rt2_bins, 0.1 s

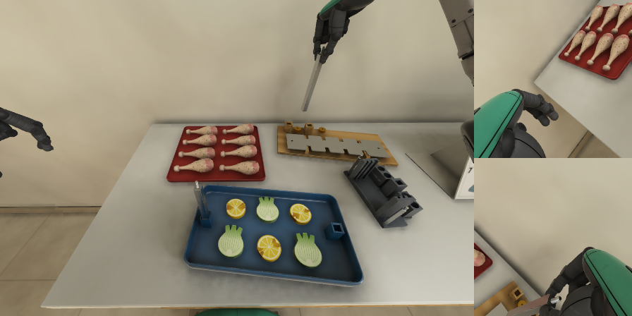R 658 -212 307, 0 0 -100, 98 22 0, 3, tips 15 33 124, 16 56 125, 7 45 63, -10 42 57, -22 41 51. L 392 409 205, 1 0 -100, -94 34 -1, 64, tips 15 -7 124, 24 -86 126, 6 -86 126, -10 -40 66, -21 -39 59. Base. Head 0 34. Camera 167 0 428, 71 0 -71, 0 -100 0

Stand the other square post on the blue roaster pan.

0 111 127 135 129 128 143 255 128 128 128 128 128 128 128 128 128 128 128 128 128 128 128 128 128 128 128 128 128 85 128 128 128 128 128 128 128 128 128 128 128 128 128 128 128 128 128 128 128 128
